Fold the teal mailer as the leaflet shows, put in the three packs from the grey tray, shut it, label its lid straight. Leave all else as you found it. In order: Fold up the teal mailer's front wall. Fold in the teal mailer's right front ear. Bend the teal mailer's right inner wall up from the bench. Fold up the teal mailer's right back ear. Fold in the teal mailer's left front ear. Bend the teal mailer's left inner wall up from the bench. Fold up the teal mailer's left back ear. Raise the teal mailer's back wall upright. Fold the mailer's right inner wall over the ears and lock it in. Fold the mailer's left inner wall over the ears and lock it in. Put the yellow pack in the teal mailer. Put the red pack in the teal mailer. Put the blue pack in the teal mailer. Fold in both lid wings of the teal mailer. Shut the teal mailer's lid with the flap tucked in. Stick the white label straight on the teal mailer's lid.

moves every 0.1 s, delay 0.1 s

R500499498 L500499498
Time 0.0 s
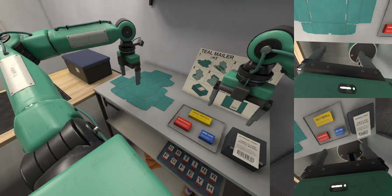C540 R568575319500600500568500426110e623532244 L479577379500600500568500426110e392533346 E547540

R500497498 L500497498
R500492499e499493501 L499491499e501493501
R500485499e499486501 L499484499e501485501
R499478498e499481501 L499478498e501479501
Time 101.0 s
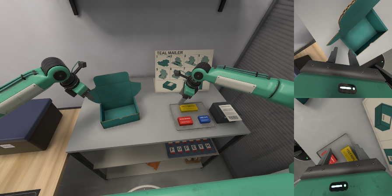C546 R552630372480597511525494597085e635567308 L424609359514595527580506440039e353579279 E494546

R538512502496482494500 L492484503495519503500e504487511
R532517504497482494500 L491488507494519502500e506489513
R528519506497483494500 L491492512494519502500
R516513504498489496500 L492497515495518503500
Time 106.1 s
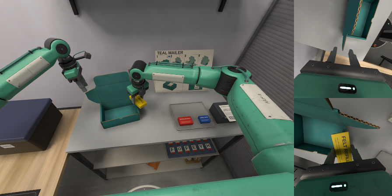C546 R484629369494600507579500561049e577568339 L417604370515599499529495404039e362573293 E494546

R452499487500516500500e450502502
R451500487500516501500e451504499
R452501488500516501500e450505496
R455509489500512500500e452508493
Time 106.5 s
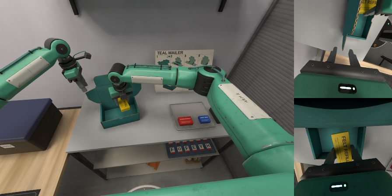C546 R463630364496600509591500540049e556569340 L417604370515599499529495404039e363573293 E494546

R459515491500508500500e455510491
R475512494e471506494
R491503498e489503497
Re499502499
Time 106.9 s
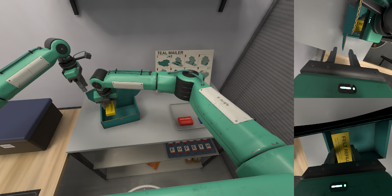C546 R447634360498600509596499528049e540572337 L417604370515599499529495404039e363573293 E494546

hold
hold
hold
R501499498
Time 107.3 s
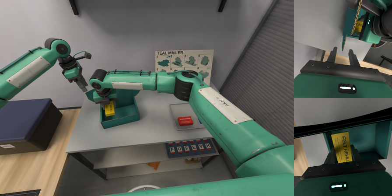C546 R446634360497599510596500528049e539572337 L417604370515599499529495404039e363573293 E494546

R502499498
hold
hold
hold
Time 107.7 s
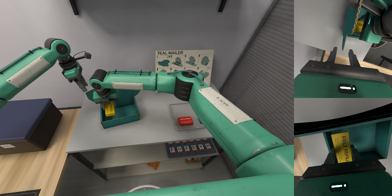C546 R446634360497600510596500528049e539572337 L417604370515599499529495404039e363573293 E494546

R501520499
R501540500
R502545500
R501537499e495519494
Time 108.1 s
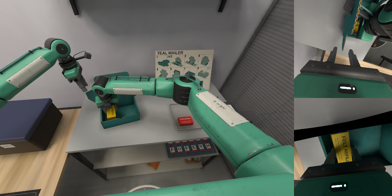C546 R446645360497600509596500528049e539577336 L417604370515599499529495404039e363573293 E494546

R501525498e495511496
R501511499500500500510
R501503499
hold
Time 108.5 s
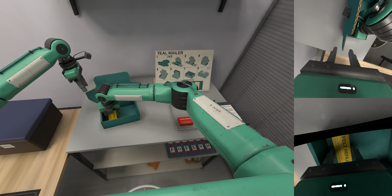C546 R446655360497600509596500529059e538582334 L417604370515599499529495404039e363573293 E494546

hold
R501495499
R501476499
R502455499
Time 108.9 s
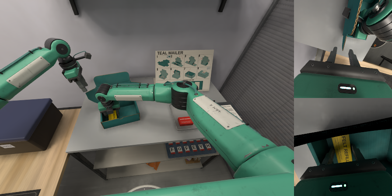C546 R446654360498600509596500529059e538582334 L417604370515599499529495404039e363573293 E494546

R508446498500501500500
R516450497500502500500e518475508
R533463496500502500500e534481509
R547480494500502500500e547488508
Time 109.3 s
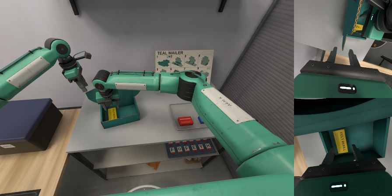C546 R451633360497599510596500527059e543573338 L417604370515599499529495404039e363573293 E494546

R556493492500503500500
R558498491500503500506
R558500491
R558501492499502500511
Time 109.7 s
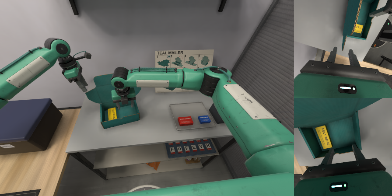C546 R474629357497599510597500523065e565570340 L417604370515599499529495404039e362573293 E494546

R558502492499503500500e555499491
R557501492500503499508
R558500492500502499500
R556501492500502500508
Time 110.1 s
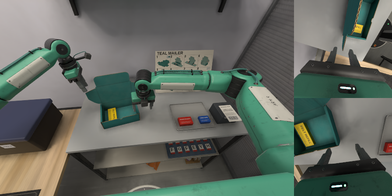C546 R497630353498599510598500520080e588570336 L416604370515599499529495404039e362573293 E494546

R556501492500503500500
R554500492500503499508e546495478
R554500492e546493475
R554500493500502500507
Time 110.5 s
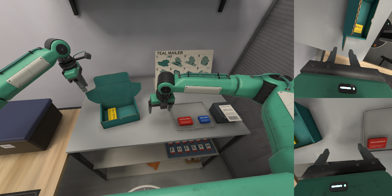C546 R521630350498599510599500516096e610569327 L416604370515599499529495404039e362573293 E494546

R552500493500503500500
R550501493500503500506
R548505496500502499500
R547510499500502499500e530498469
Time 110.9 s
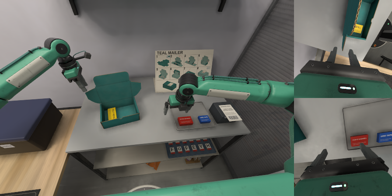C546 R542631348498599510599501513109e629567314 L416603370515599499529495404039e362573293 E494546

R541517503499502500500e523499474
R535521506500502500500
R521515504
R507505501500501499500
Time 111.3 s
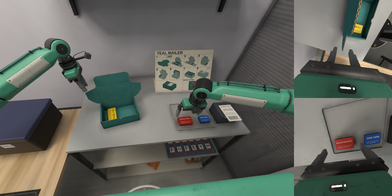C546 R559639349499599510599500510109e640567301 L416604370515599499529495404039e362573293 E494546

hold
hold
hold
hold
R499515498500500500486
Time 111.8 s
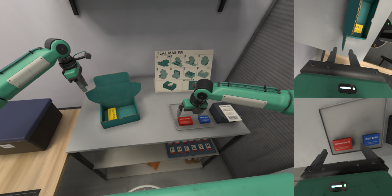C546 R559639349499600510600500509109e641568301 L416604370515599499529495404039e362573293 E494546

R498531498
R499534499
R500527500
R500518499
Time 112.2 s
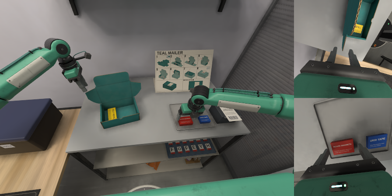C546 R559649349500600509600500510095e639572301 L416604370515599499529495404039e362573293 E494546

R500509498
R500503499
hold
hold
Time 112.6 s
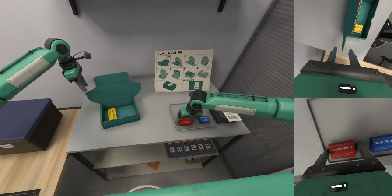C546 R559655349499600509600500510095e639574302 L416604370515599499529495404039e362573293 E494546

R500498499501500500480
hold
R500499499
hold
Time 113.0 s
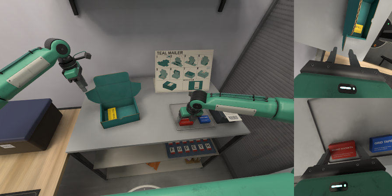C546 R559654349499599510600500510079e639574302 L416604370515599499529495404039e362573293 E494546

R500496499
R499478499
R495459500500499500500e501483503
R484453501500498500500e495482511
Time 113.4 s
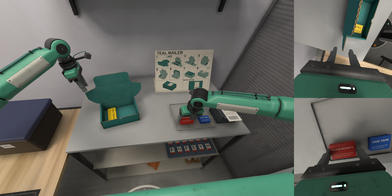C546 R559649349499599510600500510079e639573301 L416604370515599499529495404039e362573293 E494546

R473458503499498500500e485486521
R462467506499497500500
R456475509500497500500
R453484511500497500500
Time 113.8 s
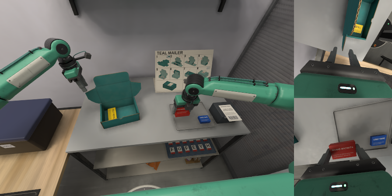C546 R546633352499600510599500513079e634567309 L416604370515599499529495404039e362573293 E494546

R453490515500497500500
R452495517500497501500
R453498517500497501500e458501528
R452499517501497500500e454501527
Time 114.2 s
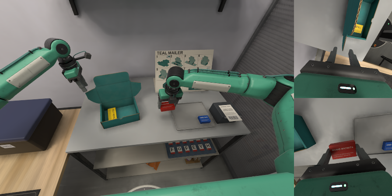C546 R526629358498600509598500518079e618567323 L416604370515599499529495404039e362573293 E494546

R451499516501497500500e454501524
R451499511500497501500e455503520
R450498504500497501500e455503517
R450499497501497500500e453503515
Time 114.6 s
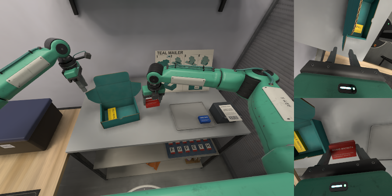C546 R505629365498600509598500522079e598568333 L416604370515599499529495404039e362573293 E494546

R450499492501497500500e454503512
R450499489500497500500e453502510
R451501489500497501500
R453509490
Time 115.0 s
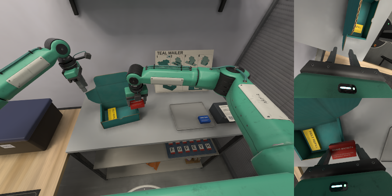C546 R483630362498600509596499526079e579568339 L417604370515599499529495404039e362573293 E494546

R458515492500499501500
R475512495500499500500
R492503498
hold
